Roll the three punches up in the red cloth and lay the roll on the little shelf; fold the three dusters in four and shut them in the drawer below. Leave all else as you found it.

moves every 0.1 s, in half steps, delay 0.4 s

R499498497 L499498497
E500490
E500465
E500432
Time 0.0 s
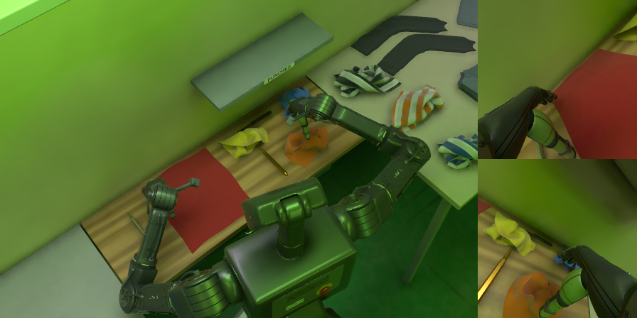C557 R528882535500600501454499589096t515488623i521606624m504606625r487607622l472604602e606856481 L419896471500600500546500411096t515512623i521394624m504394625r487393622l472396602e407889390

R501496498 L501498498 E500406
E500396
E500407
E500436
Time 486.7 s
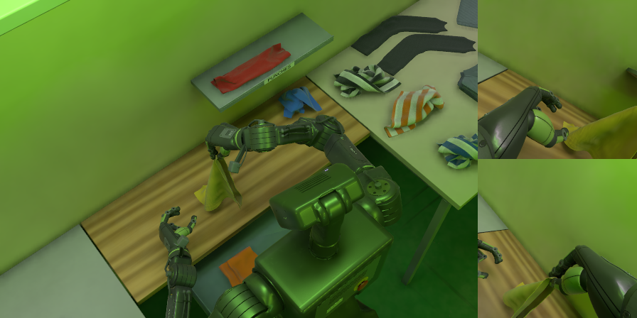C557 R466833477481597512417477552000t515536626i524549625m507551627r490543556l478542551e546837494 L440878449541536584590500456040t515481624i524426625m506425625r490460566l479461559e439875323

R514482512 L515498506
R508492507 L508500502
hold
R501498498
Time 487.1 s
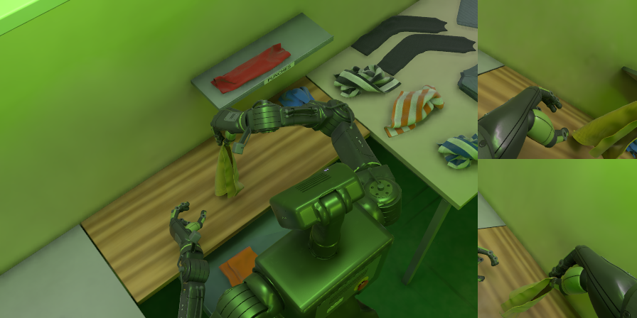C557 R471827483485598510417482552000t515536626i524549625m507551627r490543556l478542551e551828498 L446877452539534586591501458040t515481624i524426625m506425625r490460566l479461559e446881328

hold
hold
hold
hold
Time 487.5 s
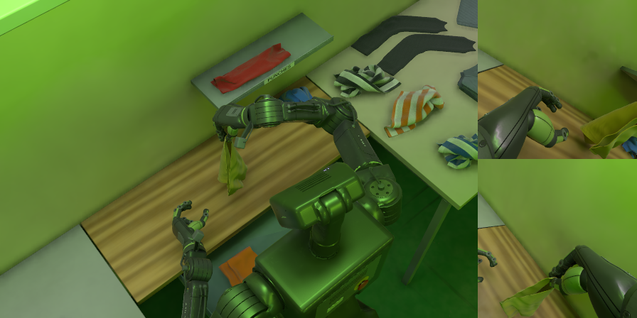C557 R472826484485598509417483552000t515536626i524549625m507551627r490543556l478542551e552828498 L447878453539534586591500459040t515481624i524426625m506425625r490460566l479461559e447882328

L503498499
hold
hold
hold
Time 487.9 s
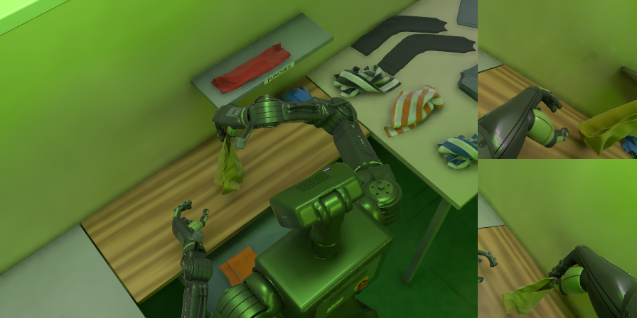C557 R471826484485598509417483552000t515536626i524549625m507551627r490543556l478542551e552828498 L447878453539534586591500459040t515481624i524426625m506425625r490460566l479461559e447882328

hold
hold
hold
hold
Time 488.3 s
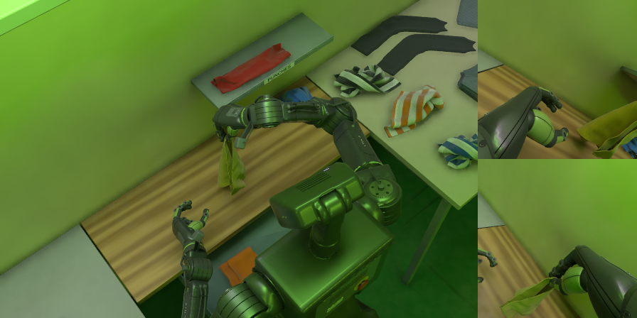C557 R471826484485598509417483552000t515536626i524549625m507551627r490543556l478542551e552828498 L447878453539534586591500459040t515481624i524426625m506425625r490460566l479461559e447882328

hold
hold
hold
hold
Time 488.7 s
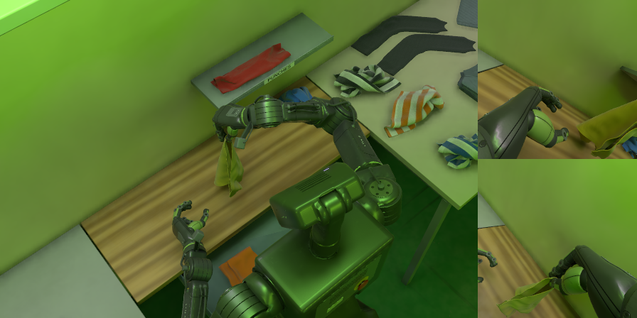C557 R471826484485598509417483552000t515536626i524549625m507551627r490543556l478542551e552828498 L447878453539534586591500459040t515481624i524426625m506425625r490460566l479461559e447882328

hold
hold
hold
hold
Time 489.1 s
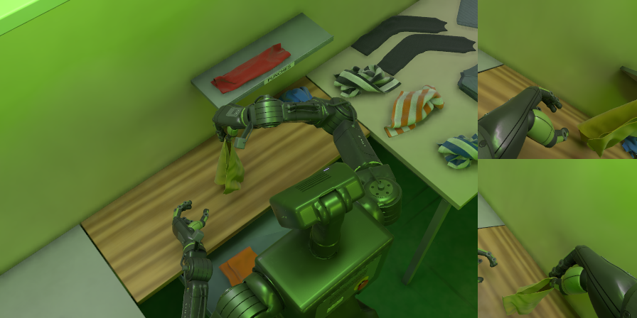C557 R471826484485598509417483552000t515536626i524549625m507551627r490543556l478542551e552828498 L447878453539534586591500459040t515481624i524426625m506425625r490460566l479461559e447882328

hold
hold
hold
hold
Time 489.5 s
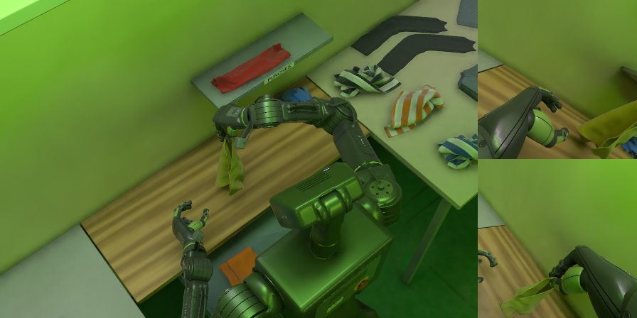C557 R471826484485598509417483552000t515536626i524549625m507551627r490543556l478542551e552828498 L447878453539534586591500459040t515481624i524426625m506425625r490460566l479461559e447882328

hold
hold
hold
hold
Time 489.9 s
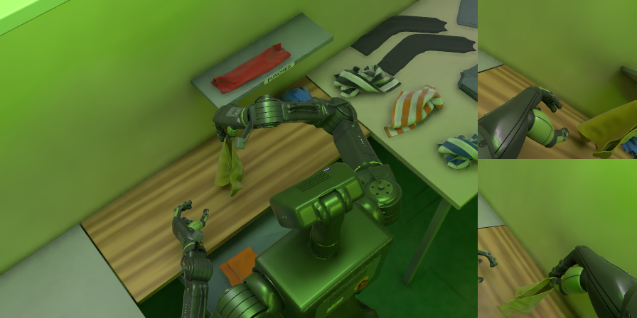C557 R471826484485598509417483552000t515536626i524549625m507551627r490543556l478542551e552828498 L447878453539534586591500459040t515481624i524426625m506425625r490460566l479461559e447882328

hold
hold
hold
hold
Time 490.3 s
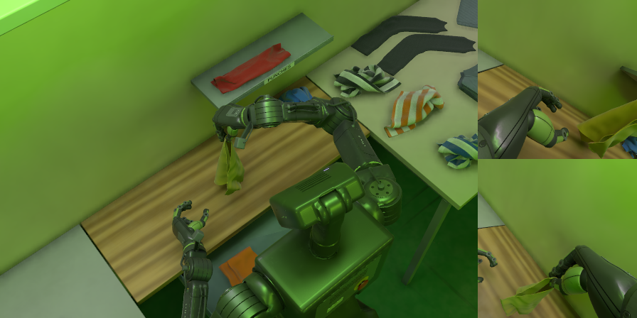C557 R471826484485598509417483552000t515536626i524549625m507551627r490543556l478542551e552828498 L447878453539534586591500459040t515481624i524426625m506425625r490460566l479461559e447882328

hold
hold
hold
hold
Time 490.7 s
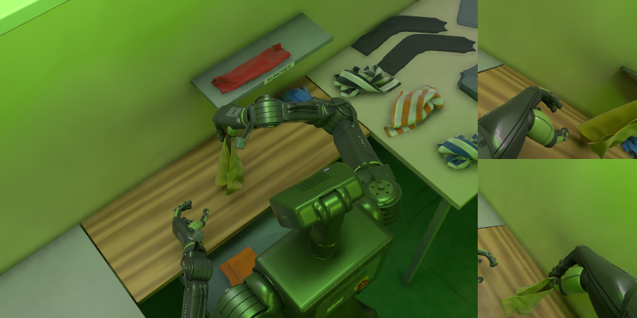C557 R471826484485598509417483552000t515536626i524549625m507551627r490543556l478542551e552828498 L447878453539534586591500459040t515481624i524426625m506425625r490460566l479461559e447882328

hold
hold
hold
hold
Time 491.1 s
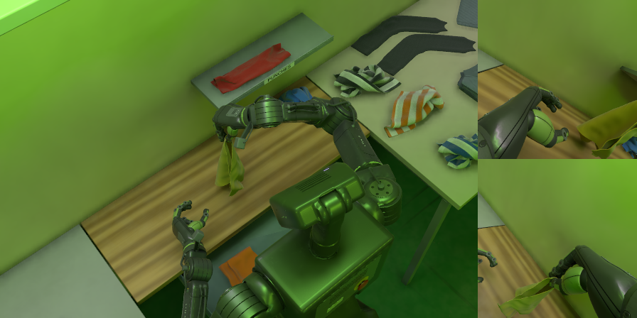C557 R471826484485598509417483552000t515536626i524549625m507551627r490543556l478542551e552828498 L447878453539534586591500459040t515481624i524426625m506425625r490460566l479461559e447882328

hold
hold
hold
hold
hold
